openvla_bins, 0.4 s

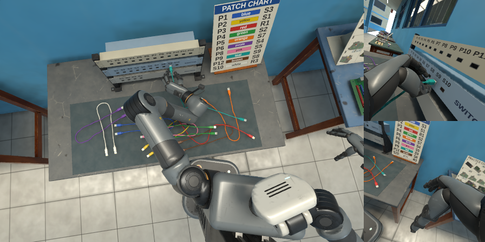R 681 109 968, -30 24 92, -6 -97 23, 96, tips 17 -13 122, 29 106 123, 6 107 125, -18 107 121. L -50 -233 1072, -16 -81 56, 96 0 28, 20, tips 17 -28 123, 25 -65 125, 6 -65 124, -13 -40 67. Base. Camera 1196, 0 -21 -98

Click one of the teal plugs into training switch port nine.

128 128 128 128 128 128 255 128 128 128 128 128 128 128 128 128 128 128 128 129 129 128 129 130 128 25 127 124 128 127 134 128 128 134 128 128 128 128 128 128 128
